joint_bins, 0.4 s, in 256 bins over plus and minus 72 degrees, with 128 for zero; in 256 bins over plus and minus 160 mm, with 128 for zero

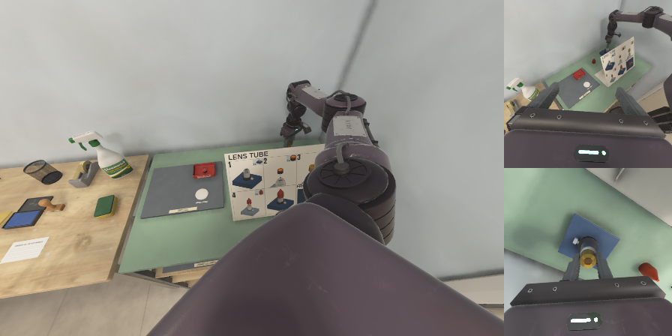R joints 61 73 -74 39 -76 4 65, 379 -691 105, 0 0 -100, 17 99 0, 29. L joints 106 58 -67 99 -70 43 -109, 488 108 564, 12 -81 -57, -99 -9 -7, 110. Torso joints 844. Base. Head -50 51. Camera 104 -61 710, 41 -49 -77, -77 -64 0

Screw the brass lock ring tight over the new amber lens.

125 127 135 126 127 125 210 0 128 128 128 128 128 128 128 255 128 128 128 128 128 128
